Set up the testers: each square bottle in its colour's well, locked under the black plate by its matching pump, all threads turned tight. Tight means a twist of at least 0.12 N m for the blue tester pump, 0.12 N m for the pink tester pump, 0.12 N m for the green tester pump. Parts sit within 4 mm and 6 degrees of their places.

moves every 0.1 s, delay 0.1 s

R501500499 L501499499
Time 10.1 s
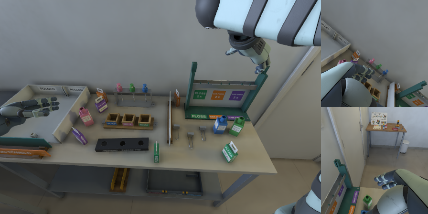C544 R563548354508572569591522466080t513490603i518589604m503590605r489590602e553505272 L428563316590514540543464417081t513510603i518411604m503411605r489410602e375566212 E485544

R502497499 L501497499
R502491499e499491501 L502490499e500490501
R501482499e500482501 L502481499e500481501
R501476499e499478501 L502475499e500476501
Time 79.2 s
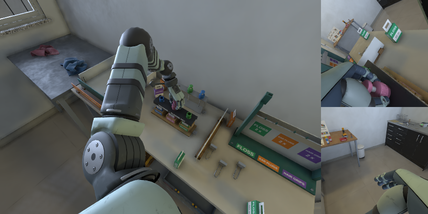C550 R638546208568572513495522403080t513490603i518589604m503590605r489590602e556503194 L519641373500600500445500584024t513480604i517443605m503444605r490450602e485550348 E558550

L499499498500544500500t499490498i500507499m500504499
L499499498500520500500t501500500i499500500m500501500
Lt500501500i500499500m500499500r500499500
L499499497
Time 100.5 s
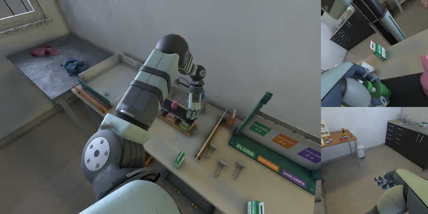C550 R638546208568572513495522403080t513490603i518589604m503590605r489590602e556503194 L535640359495600502502499600025t513480604i518443605m503443605r490449602e507550341 E558550

L499499498500492500500i500499500m500499500r500498500
L499499498500484500500t500501500m500499500
L500499498501474499500t500503500i500497500m500496500r500496500
L500499498501464499500t500506500i500493500m500493500r500490500
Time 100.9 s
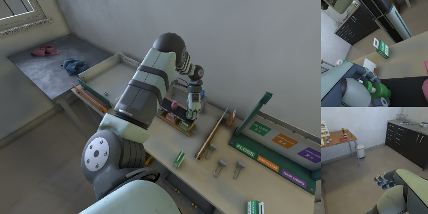C550 R638546208568572513495522403080t513490603i518589604m503590605r489590602e555503194 L535640359496600501485499599029t513482604i518442605m503441605r490447602e502547342 E558550

L500499498500456500500t500510500i500490500m500491500r500486500
L501499497500451500500t500511500i500489500m500490500r500485500
L501499498501447499500t500508500i500491500m500492500r500488500e466480499
L501499499501443500500t500504500
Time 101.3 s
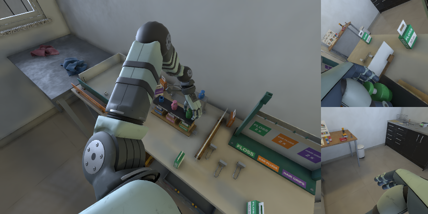C550 R638546208568572513495522403080t513490603i518589604m503590605r489590602e556503194 L536640358496600498434499575047t512491604i518432605m503432606r490434602e493542343 E558550

L501499500501442500500t500501500
L501499500502442500500
L500499500502442500500
L500499500502443501500
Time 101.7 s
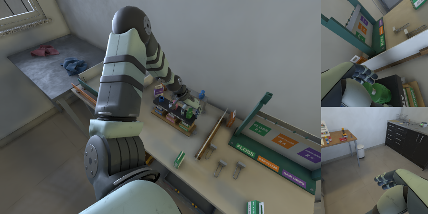C550 R638546208568572513495522403080t513490603i518589604m503590605r489590602e556503194 L537641359499600497401498488055t512495604i518427605m503427606r490427602e482532340 E558550

L500498501502448501500e524488488
L500498501502454500500e530492488
L499499501501457500500
L499500500501459500500
